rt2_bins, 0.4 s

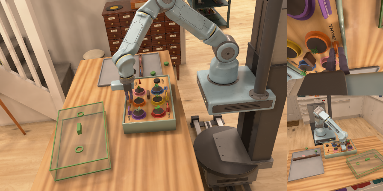R 554 197 81, 0 0 -100, 100 -4 0, 8. Base. Camera 433 1175 760, 5 -82 -57, -99 2 -11

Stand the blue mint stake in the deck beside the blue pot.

0 126 124 153 128 128 128 198 128 128 128
